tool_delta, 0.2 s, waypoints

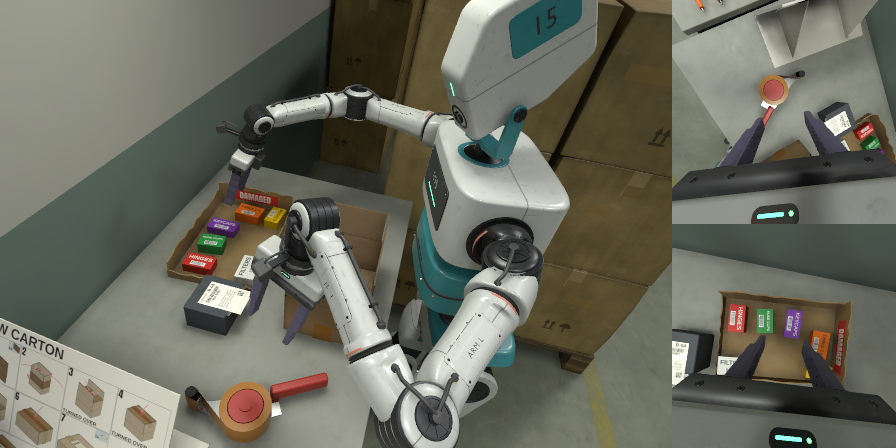R -222 723 1011, -29 96 7, 22 0 97, 68. L -54 633 489, -24 97 1, -82 -21 53, 75. Base. Camera 911, 6 62 78, 99 -10 0

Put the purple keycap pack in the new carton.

R527519558500506500500 L500500500 B500500500
